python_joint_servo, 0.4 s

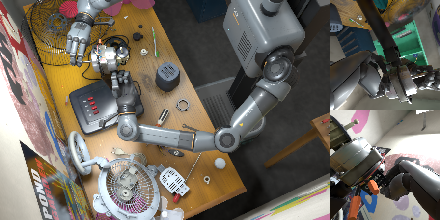R joints 59 45 -29 82 115 -35 -49, 736 -39 403, 46 67 -59, 21 56 80, 1, tips 16 37 123, 24 53 124, 6 55 124, -14 43 56. L joints 52 39 -51 65 -9 74 -82, 624 8 369, 6 -66 75, 40 70 59, 0, tips 17 -34 107, 25 -58 109, 6 -44 73, -13 -40 65. Torso joints 595. Base. Camera 675 587 1384, -16 -35 -93, -94 33 4
right.servo_j([1.038, 0.779, -0.502, 1.431, 2.005, -0.618, -0.850])
right.gripper.move(0.001)
right.move_thumb(0.016, 0.037, 0.123)
right.move_index(0.024, 0.053, 0.124)
right.move_middle(0.006, 0.055, 0.124)
right.move_ring(-0.014, 0.043, 0.056)
left.servo_j([0.915, 0.675, -0.898, 1.132, -0.164, 1.290, -1.434])
left.gripper.move(0.000)
left.move_thumb(0.017, -0.034, 0.107)
left.move_index(0.025, -0.058, 0.109)
left.move_middle(0.006, -0.044, 0.073)
left.move_ring(-0.013, -0.040, 0.065)
torso.move(0.595)
base.move(0.000, 0.000, 0.000)

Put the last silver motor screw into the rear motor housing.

right.servo_j([1.037, 0.785, -0.502, 1.440, 2.007, -0.617, -0.842])
right.gripper.move(0.000)
right.move_thumb(0.022, 0.069, 0.108)
right.move_index(0.023, 0.041, 0.118)
right.move_middle(0.006, 0.043, 0.118)
left.servo_j([0.925, 0.650, -0.896, 1.108, -0.156, 1.296, -1.441])
left.gripper.move(0.004)
left.move_thumb(0.018, -0.032, 0.107)
left.move_index(0.025, -0.060, 0.109)
left.move_middle(0.006, -0.044, 0.075)
left.move_ring(-0.013, -0.040, 0.066)
